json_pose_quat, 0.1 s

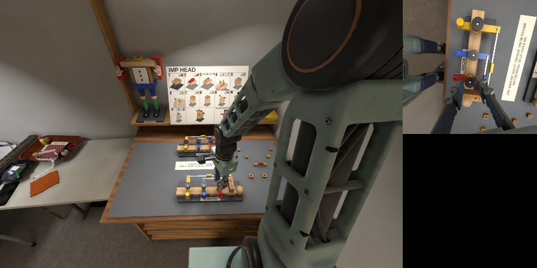R 343 47 990, -1 0 -100, 92 38 -1, 33. Base. Camera 3 133 1587, 73 -2 -68, -2 -100 0
{"arm": {"position": [0.343, 0.047, 0.990], "rotation": [0.003, -0.556, -0.831, 0.003], "gripper": 0.033}, "base": [0.000, 0.000, 0.000]}

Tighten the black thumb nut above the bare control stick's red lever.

{"arm": {"position": [0.343, 0.047, 0.986], "rotation": [0.002, -0.330, -0.944, 0.003]}}
